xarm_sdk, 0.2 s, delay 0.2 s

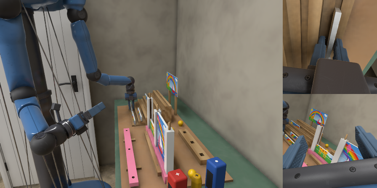R 383 -159 309, 32 93 19, 79 -37 49, 94. L 256 536 43, 1 0 -100, -89 -45 0, 20. Base. Camera 785 -752 581, -31 91 -29, 95 31 -3
right.set_servo_cartesian([383.0, -158.9, 309.0, 68.4, -58.2, 179.8])
right.set_gripper_position(849)
left.set_servo_cartesian([256.2, 535.8, 42.7, -179.8, -0.3, -63.3])
left.set_gripper_position(180)
base.move(0.0, 0.0, 0.0)

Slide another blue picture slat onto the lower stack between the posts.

right.set_servo_cartesian([383.2, -158.9, 309.0, 68.4, -58.2, 179.8])
left.set_servo_cartesian([256.2, 535.7, 43.2, -179.8, -0.3, -63.3])
left.set_gripper_position(17)
base.move(0.0, 0.1, 0.0)
